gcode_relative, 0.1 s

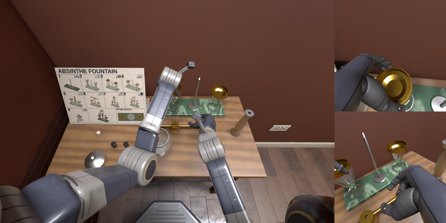R 480 -119 152, 54 45 -71, 64 -76 0, 17, tips 15 24 124, 15 69 125, 6 44 74, -10 40 66, -21 39 60. L 660 -26 172, 18 -29 -94, -86 -50 -1, 82, tips 15 2 125, 24 -94 125, 6 -95 126, -10 -42 56, -22 -42 51. Base. Head 0 54. Camera 107 -1 734, 59 0 -81, 0 -100 0

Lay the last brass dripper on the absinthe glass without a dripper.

T1 G91 G1 X0.0 Y0.0 Z0.0 A0.0 B0.0 C0.0 S17.4
T2 G91 G1 X0.1 Y-0.2 Z-1.0 A0.0 B0.0 C0.0 S66.6
